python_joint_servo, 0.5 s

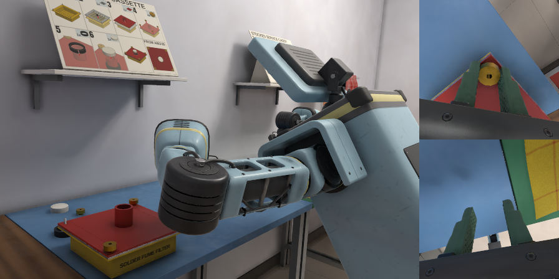R joints 132 51 -87 130 -80 94 -96, 397 -199 90, 0 -1 -100, -9 -100 1, 35. L joints 3 91 43 135 99 -99 -97, 343 387 89, 0 1 -100, -59 81 1, 25. Torso joints 304. Base. Camera -242 947 410, 66 -74 -15, -74 -67 4
right.servo_j([2.307, 0.892, -1.525, 2.262, -1.393, 1.644, -1.678])
right.gripper.move(0.035)
left.servo_j([0.055, 1.586, 0.749, 2.358, 1.733, -1.720, -1.700])
left.gripper.move(0.025)
torso.move(0.304)
base.move(0.000, 0.000, 0.000)

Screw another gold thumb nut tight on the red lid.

right.servo_j([2.307, 0.891, -1.525, 2.262, -1.393, 1.644, -1.677])
left.servo_j([0.078, 1.583, 0.726, 2.357, 1.728, -1.722, -2.505])
left.gripper.move(0.021)
